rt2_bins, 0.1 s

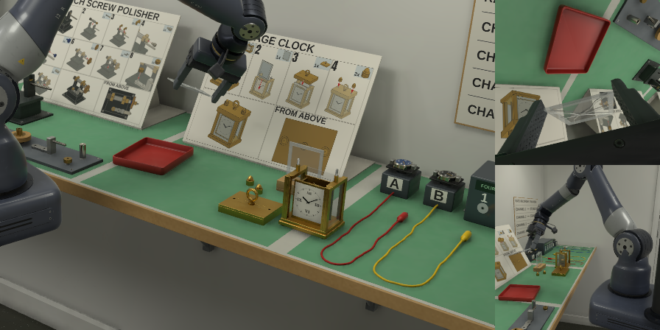R 542 -8 188, -3 60 -80, -83 44 36, 79. Camera -561 -1279 697, 66 66 -37, 72 -69 6

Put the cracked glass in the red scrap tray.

0 128 135 119 127 115 157 86
